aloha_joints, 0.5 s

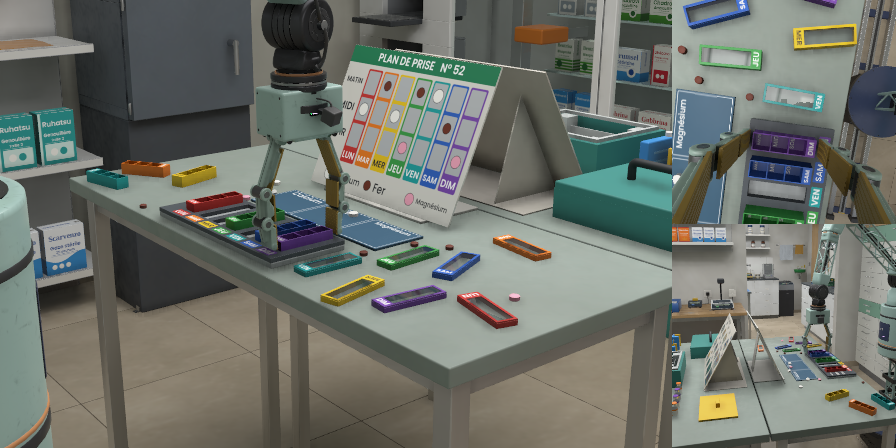R joints -15 48 119 0 13 105, 670 168 43, 0 0 -100, -100 1 0, 118. Torso joints 262. Base. Camera -242 -1112 546, 58 76 -30, 79 -61 -1
[-0.256, 0.840, 2.080, -0.002, 0.220, 1.834, 0.67, 0.262, 0.000, 0.000, 0.000]

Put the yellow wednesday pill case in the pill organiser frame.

[-0.317, 0.808, 2.035, -0.001, 0.297, 1.869, 0.67, 0.262, 0.000, 0.000, 0.000]
